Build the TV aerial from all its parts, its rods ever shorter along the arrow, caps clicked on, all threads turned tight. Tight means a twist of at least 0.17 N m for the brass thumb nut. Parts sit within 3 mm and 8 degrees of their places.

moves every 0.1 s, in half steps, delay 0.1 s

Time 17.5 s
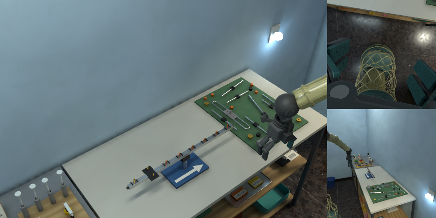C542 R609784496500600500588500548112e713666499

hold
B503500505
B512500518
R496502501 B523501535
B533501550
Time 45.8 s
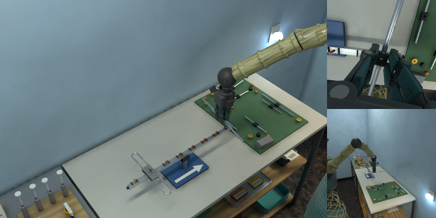C542 R565814574501600500588499548021e665690562

R415492434499496502500e427502472
R415496434499496502500e425506470
R413498433499496502500e425510470
R413500433500496500500e424512467
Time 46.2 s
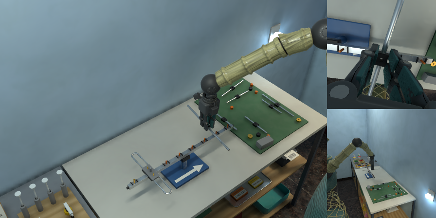C542 R546813559500600500586500551021e648691556

R415500435500496500500e425514465
R415500434499494502500e427516464
R415500434e429518465
R415498434499496502500e430520463
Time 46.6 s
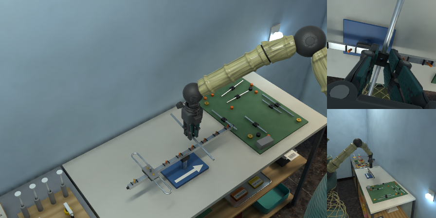C542 R527813544501600500584500553021e631695547

R415498434500496500500e429524458
R415500434502496501500e429528456
R413500433501496502500
R413500433499494502500
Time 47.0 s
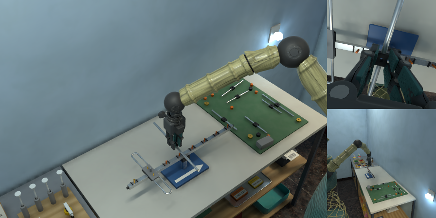C542 R507813529501600500583499556021e615701538

R415500435
R415500435499496502500e435542452
R415498434499496502500e437546452
R417500434499496502500e436548448
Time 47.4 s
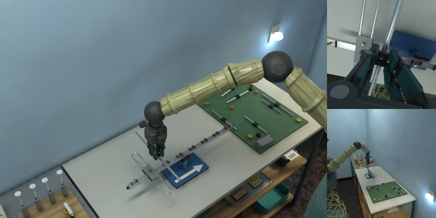C542 R488813514501600500581499559021e600711526

R420500439501496502500e441548445
R435500450501496502500
R458500467
R481498486
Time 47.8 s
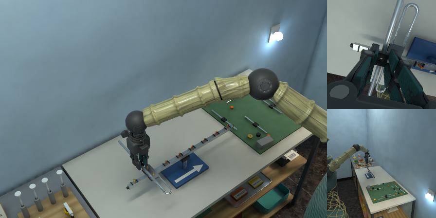C542 R474813503500600500579500561021e589720516

R497500497
hold
hold
R494506486
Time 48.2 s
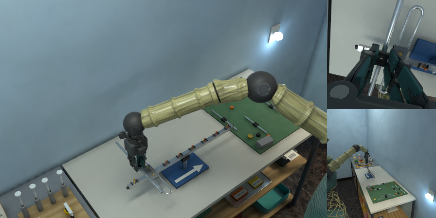C542 R473813503500600500579500561021e589720515

R487516473
R483528464498500499500
R485532464
R491530474
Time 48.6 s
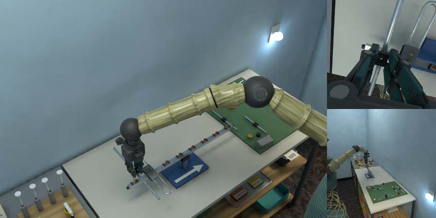C542 R470819496500600499579500561021e585725511

R496522486500500500500
R497516495
R500514500
R500516500e498510508
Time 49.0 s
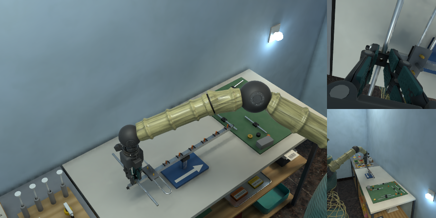C542 R470823494500600499579500561021e583727510

R501520498
R500524500
R500522500
R500512500
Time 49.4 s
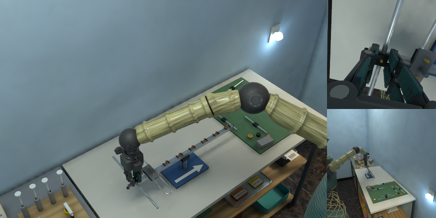C542 R470828494500600499579500561021e582730511

hold
hold
R500500500500500500514
hold
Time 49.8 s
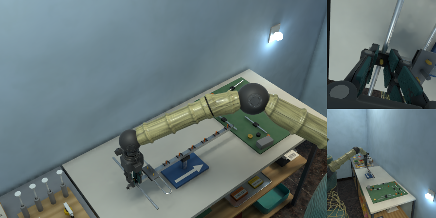C542 R470828494500600499579500561027e582730511

hold
R501498498
R501494498
R502478499
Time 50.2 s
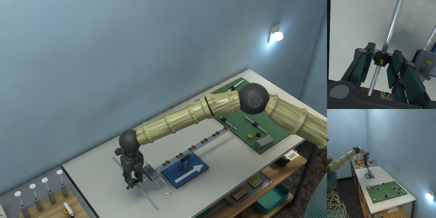C542 R470828494500600499579500561035e582730510

R503458503
R515442521500506500500
R529440542500512500500e533454528
R545462567500516500500e542454548
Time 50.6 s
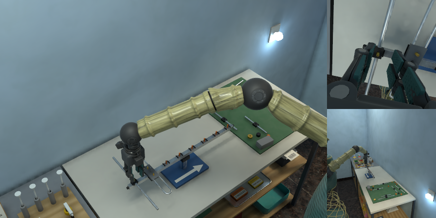C542 R473817499500600499582500557035e587722513

R555490583500518500500e546460557
R560502588500518500500e546464557
R560506586501518498500e547470553
R560506586501520498500e546474551
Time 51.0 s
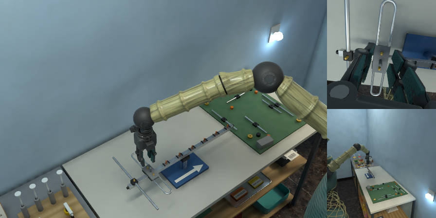C542 R486816517500600499589500545035e597713526

R558508586500518500500e546478551
R558508588500518500500e544480548
R558510586501518498500e543484546
R560512586501518498500
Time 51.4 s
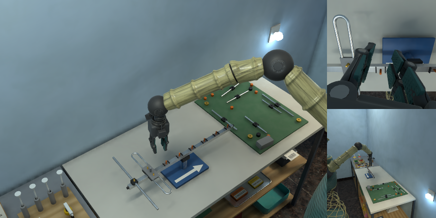C542 R499818537500600499595500532035e608709537

R560514586500518500500
R560512586500518500500
R558512586501518498500e542496541
R558514586501518498500e542500543
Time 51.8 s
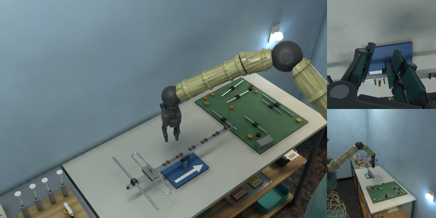C542 R512821556500600499598500519035e618706546

R558516586501518498500e541498539
R559516584500518500500e539500536
R559514584500518500500e539502536
R558514586501518498500e539504536
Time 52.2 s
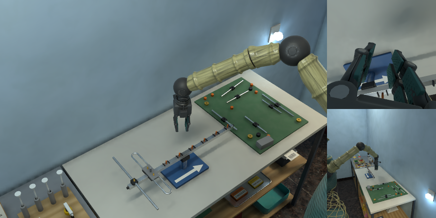C542 R525825575500600499600500505035e627706555

R558514586502518499500e538504534
R558516586502520501500e538506534
R558514586500520500500e539508532
R559514584500518500500e537510532
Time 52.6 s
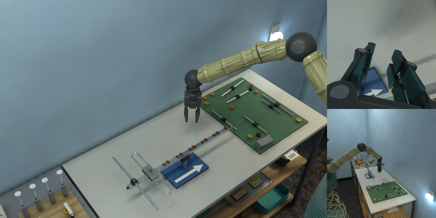C542 R538828595500600499599500490035e636708563

R558516586501518498500e537514532
R558516586501518498500e535516531
R558516586502518501500e533516530
R558516586502518501500e533518528
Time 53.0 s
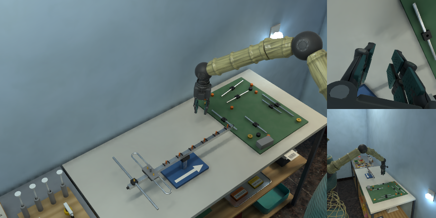C542 R551832614500600499597500476035e644711570

R558514586500518500500e533520528
R559514584501518498500e531522528
R558514586502518499500e531524528
R559516584502518501500
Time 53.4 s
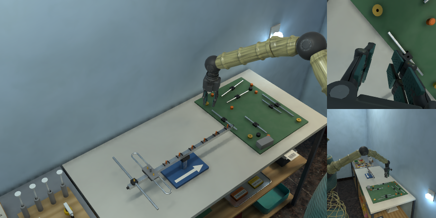C542 R564835633500600499593500463035e651717577

R559516584500518500500
R558514586500518500500
R558514586502518499500e524534526
R559514584502518499500e526538526
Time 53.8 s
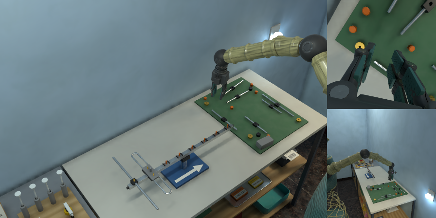C542 R577839653500600499587500450035e657724583

R559514584502518501500
R559516584502518501500
R557514583500518500500
R557514583500520500500
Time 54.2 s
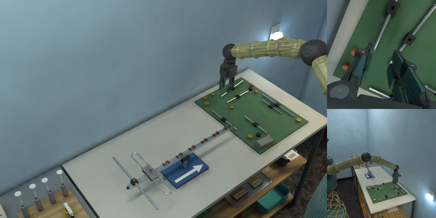C542 R590842672500600499579500438035e661734588

R556514581502518499500
R544510563502514499500e510548517
R530506540502508501500
R515502519502504501500
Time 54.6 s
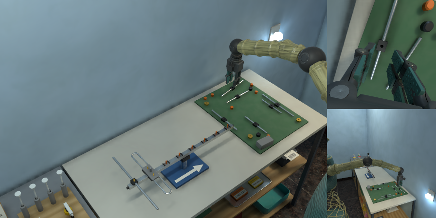C542 R600845686500600499572500430035e662745592

hold
hold
hold
R498512499
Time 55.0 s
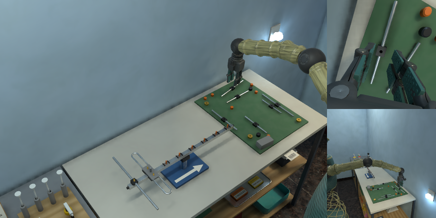C542 R600845687500600500571500430035e662745592

R498528501500498500500
R498534499
R498532499
R499528498
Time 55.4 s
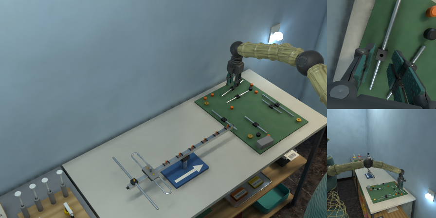C542 R600852687500600500572500430035e661750593

R499522498
R501514498
hold
hold
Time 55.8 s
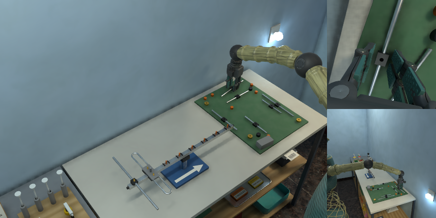C542 R600856687500600500572500430035e660752593

R499496498500500500465
hold
hold
hold
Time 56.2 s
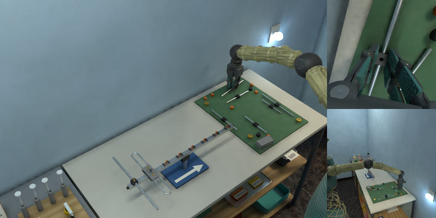C542 R600855687500600500572500430021e660752593

hold
hold
R499478498
R496458493
R483450466500496500500
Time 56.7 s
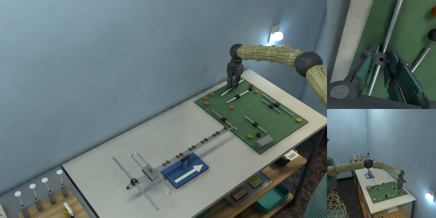C542 R600851687500600500572500430021e661748593

R466456438500490500500
R455462420501482498500e506428479
R451468411501476498500
R452472409498474499500
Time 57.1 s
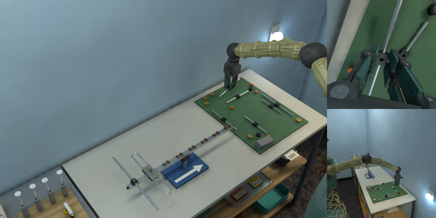C542 R591843670500600501580500440021e662732588

R452474407498474499500
R448472406498472499500e497450476
R448472406498472499500
R450472408499474502500
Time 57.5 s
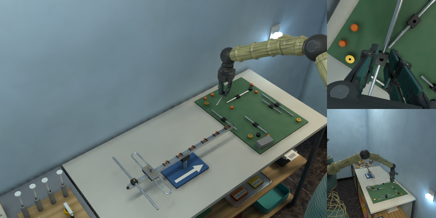C542 R580837650501600501591500458021e661720582

R448474408499474502500
R448472406498474499500e488466476
R448472406498472499500
R452474409498472499500
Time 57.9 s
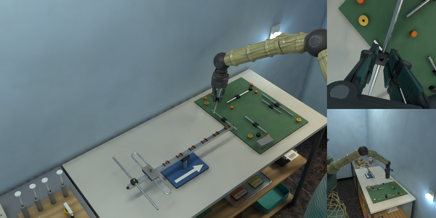C542 R569832629500600500597500478021e658711576

R450472408500474500500e481470474
R450472408500474500500
R450472408498474499500
R450474406498474499500e477478472
